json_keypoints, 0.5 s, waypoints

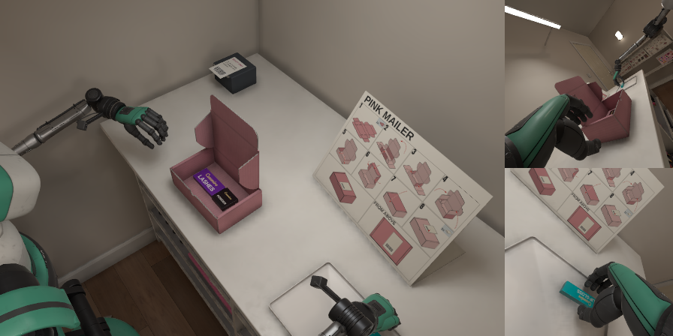R 654 -462 832, 0 -1 -100, 100 3 0, 36, tips 15 22 124, 21 72 125, 4 74 125, -13 73 122, -27 76 109. L 523 276 907, 29 -63 -72, -31 65 -69, 41, tips 15 -19 125, 21 -75 126, 4 -75 125, -12 -76 122, -28 -78 109. Base. Camera 227 -647 1820, 38 55 -75, 81 -59 -2
{"right": {"points": [654.5, -460.7, 952.0, 625.8, -462.5, 832.1, 682.3, -460.9, 831.9], "thumb": [15.1, 21.6, 124.3], "index": [21.1, 72.4, 125.4], "middle": [4.0, 73.6, 125.1], "ring": [-12.6, 73.3, 121.8], "little": [-27.4, 75.7, 109.0]}, "left": {"points": [487.9, 351.0, 993.8, 513.5, 295.6, 886.0, 532.5, 255.6, 928.6], "thumb": [15.3, -18.8, 124.7], "index": [21.2, -75.0, 125.5], "middle": [3.6, -75.4, 125.3], "ring": [-12.3, -75.7, 121.7], "little": [-27.5, -78.1, 109.1]}, "base": [0.0, 0.0, 0.000]}

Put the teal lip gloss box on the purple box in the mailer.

{"right": {"points": [654.1, -459.8, 942.0, 629.8, -461.6, 822.0, 678.2, -460.2, 822.0], "thumb": [15.0, 25.2, 123.8], "index": [21.1, 68.9, 125.4], "middle": [4.0, 71.4, 125.1], "ring": [-12.6, 70.7, 121.8], "little": [-27.5, 72.6, 109.0]}, "left": {"points": [487.8, 351.2, 993.7, 513.4, 295.8, 885.9, 532.5, 255.7, 928.7], "thumb": [15.4, -18.5, 124.7], "index": [21.2, -74.8, 125.5], "middle": [3.7, -75.5, 125.3], "ring": [-12.2, -75.3, 121.7], "little": [-27.6, -78.3, 109.1]}, "base": [0.1, -0.1, 0.000]}
